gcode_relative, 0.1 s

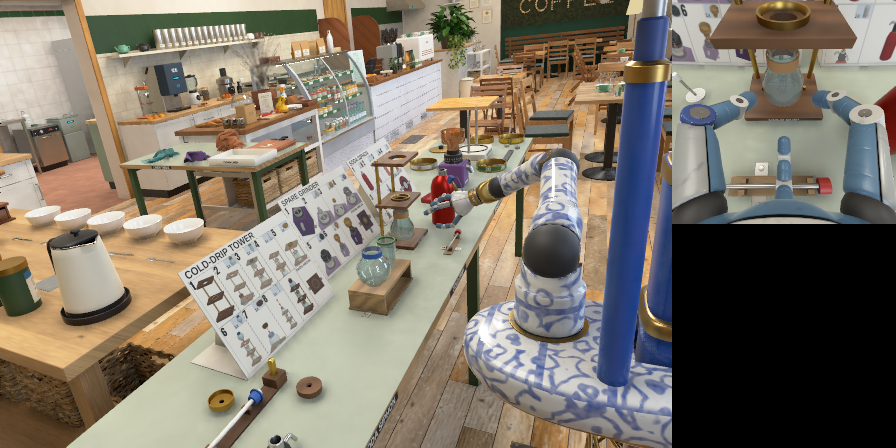R 477 -566 910, 90 -1 -43, -23 -86 -45, 71, tips 0 -43 146, 38 22 147, -38 22 146. Base. Camera 5 980 1535, 46 -81 -36, -89 -45 -12

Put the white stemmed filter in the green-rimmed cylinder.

G91 G1 X-4.5 Y4.7 Z10.0 A0.3 B2.7 C0.0 S51.0
M100 (thumb) 0.0 4.5 0.0
M100 (index) -3.4 -2.1 0.0
M100 (middle) 3.1 -1.9 0.0
